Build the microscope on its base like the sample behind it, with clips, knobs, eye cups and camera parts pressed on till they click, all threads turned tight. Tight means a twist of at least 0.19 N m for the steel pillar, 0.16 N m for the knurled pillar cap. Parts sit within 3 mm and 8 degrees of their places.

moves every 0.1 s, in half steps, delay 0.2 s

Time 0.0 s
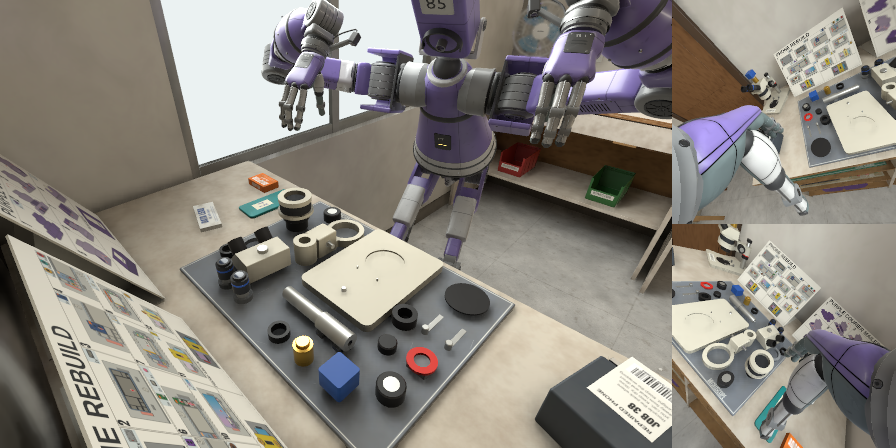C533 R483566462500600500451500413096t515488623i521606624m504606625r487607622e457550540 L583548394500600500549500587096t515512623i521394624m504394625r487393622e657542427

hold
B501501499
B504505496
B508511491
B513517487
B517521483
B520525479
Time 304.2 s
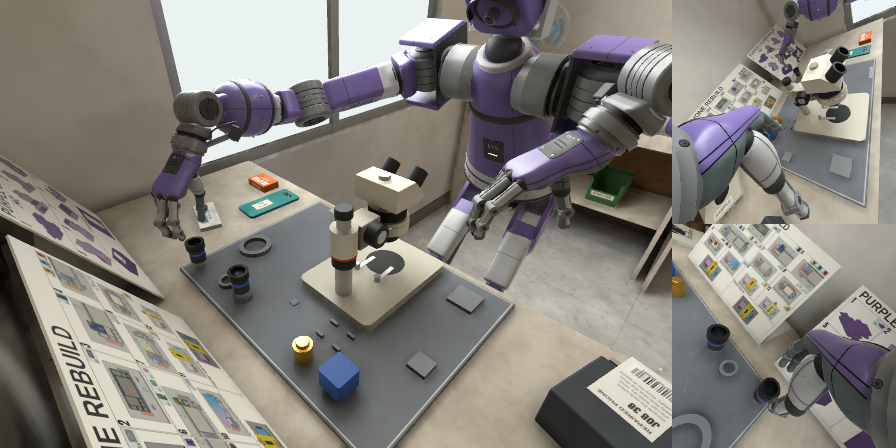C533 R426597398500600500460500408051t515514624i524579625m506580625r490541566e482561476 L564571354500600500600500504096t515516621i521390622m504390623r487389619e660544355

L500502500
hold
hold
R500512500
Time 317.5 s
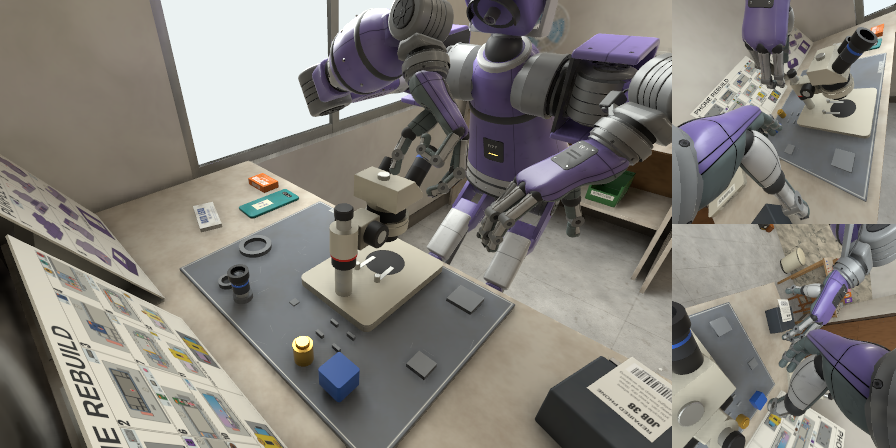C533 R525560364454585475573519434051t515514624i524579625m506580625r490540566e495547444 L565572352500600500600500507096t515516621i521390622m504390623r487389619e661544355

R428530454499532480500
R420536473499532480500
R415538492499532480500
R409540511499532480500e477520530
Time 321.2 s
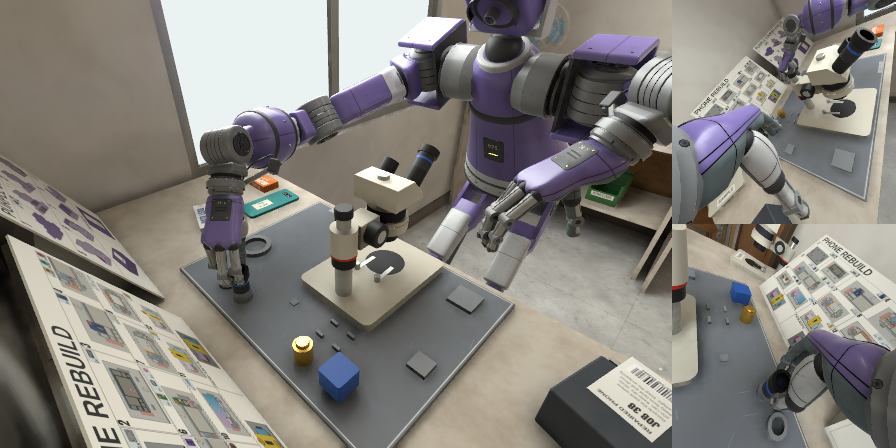C533 R453607375500600500498500400033t515521625i524569626m506569626r490540566e488568463 L565572352500600500600500507096t515516621i521390622m504390623r487389619e661544355

Rt503530491i498487496m499489495r500500497
Rt503531490i498485496m499486495
Rt503531489i498483495m499485494r500500497
Rt502527491i499484496m500487495r500500497
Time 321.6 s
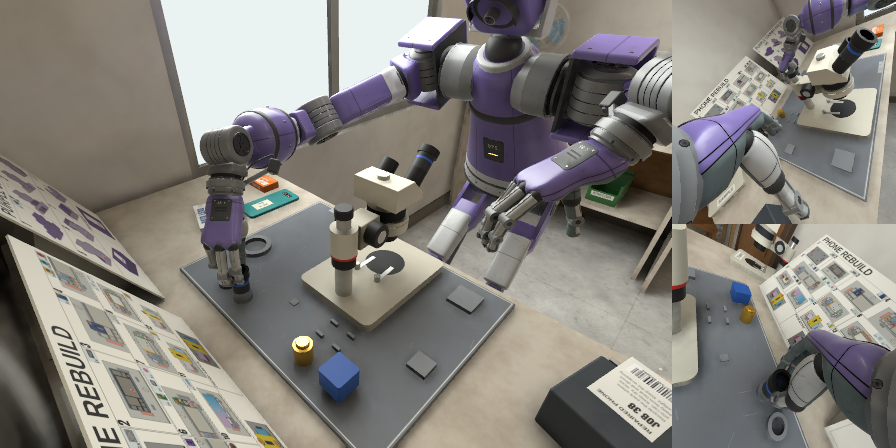C533 R453608375500600500498500400030t515524624i523569625m506568625r490540563e488568463 L565572352500600500600500507096t515516621i521390622m504390623r487389619e661544355

Rt501521494i499487497m500490497
Rr500500497
Rt501522494
Rr500501497
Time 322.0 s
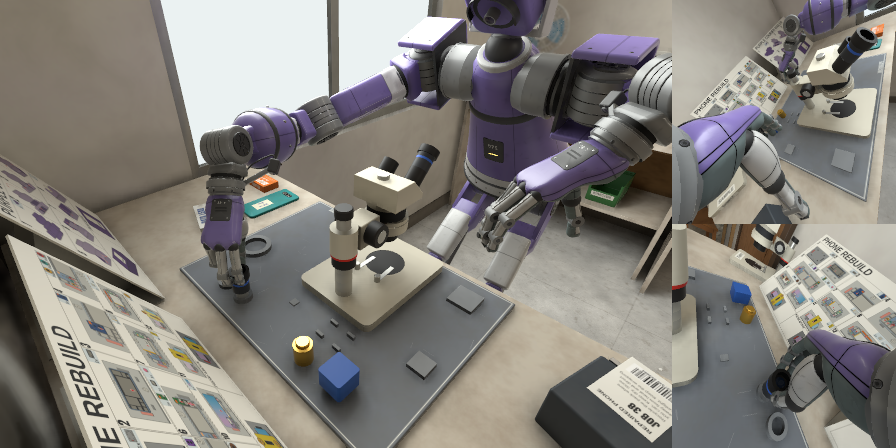C533 R453608375500600500498500400030t515524624i524569626m506569625r490540560e488568463 L565572352500600500600500507096t515516621i521390622m504390623r487389619e661544355

R500496500
R502484501
R503472508499496502500r500501499e490488513
R514464525500488506500e482490534
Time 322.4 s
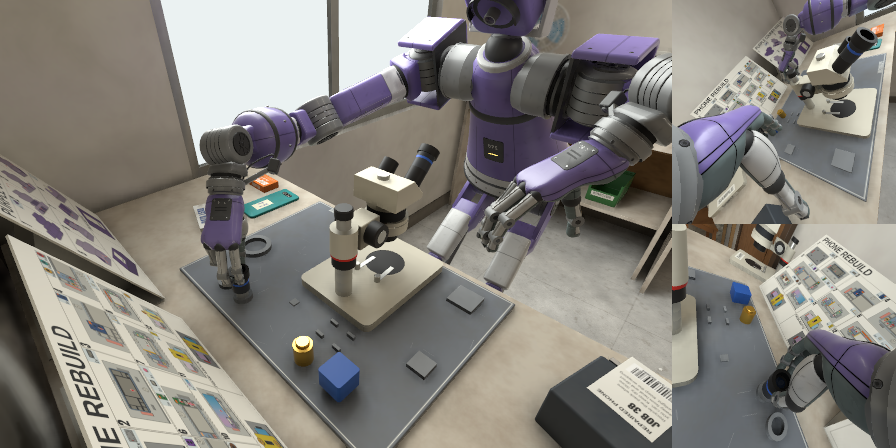C533 R454606375500600500498500400030t514524624i524569626m506568625r490541557e488567463 L565572352500600500600500507096t515516621i521390622m504390623r487389619e661544355

R524462544502480512500t502524493m500489496r500501499
R530456559500474515500t503527492i498485496m500487495
R534452565500470517500t503530490i498484495m500486494
R537450569502468518500t503531489i498483495m500485494r500501500
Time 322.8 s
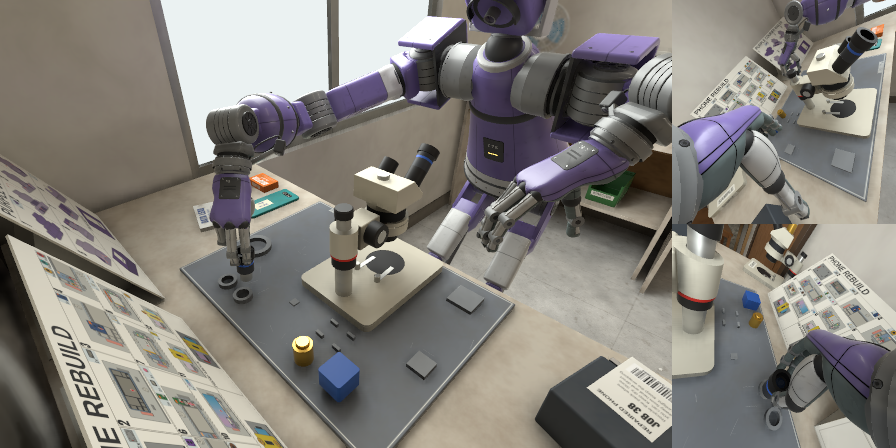C533 R457598383492600499511500401030t514524624i524569626m506568625r490543556e484567474 L565572352500600500600500506096t515516621i521390622m504390623r487389619e661544355

R537452569502468516500
R536452568500470515500
R536450568500470517500
R536452566502468518500
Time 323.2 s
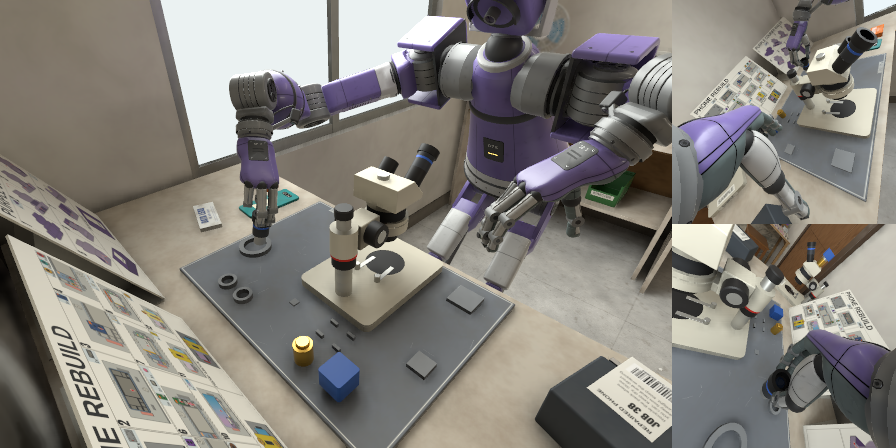C533 R465587398479598496533503406029t514524624i525568625m507568625r490543556e481565489 L565572352500600500600500506096t515516621i521390622m504390623r487389619e661544355

R539454565502468518500
R542454557502468518500
R546456553500470515500e498474542
R551458546500470515500
